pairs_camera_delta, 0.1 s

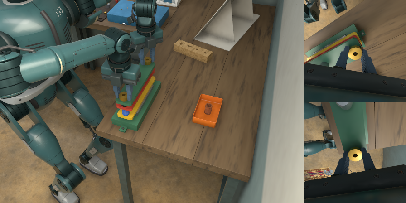R -93 -21 909, 1 70 71, 95 21 -23, 31. L -19 -158 1044, 1 71 70, 89 -33 31, 31. Base. Camera 765, -2 -71 -70

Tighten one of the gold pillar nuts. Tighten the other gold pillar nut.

R: position x=+1 y=-1 z=+0 rotation rx=+0.1 ry=+1.5 rz=+2.3 grip=-9 | L: position x=-1 y=+0 z=+0 rotation rx=+0.3 ry=+1.6 rz=+2.2 grip=-9 | base forward=+0 left=+0 turn_left=+0.0
